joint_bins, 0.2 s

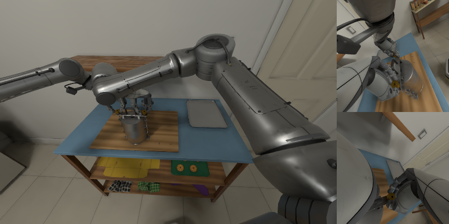R joints 107 28 -87 102 92 -113 151, 599 -9 212, -5 -9 -100, 49 -87 5, 18, tips 15 31 134, 26 63 136, 6 66 136, -11 47 60. L joints 82 60 -63 103 113 -63 -27, 636 120 214, 2 -1 -100, -9 100 -1, 18, tips 15 -32 134, 26 -66 135, 7 -65 135, -11 -46 60. Torso joints 642. Base. Head -14 38. Camera 141 -20 553, 76 -19 -62, -24 -97 0

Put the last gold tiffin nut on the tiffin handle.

133 131 123 132 132 136 132 10 129 121 130 129 132 129 128 132 129 128 128 128 128 128 128 127 129 127 128 10 128 138 131 129 124 129 128 123 130 128 128 128 128 128 128 128 128 128
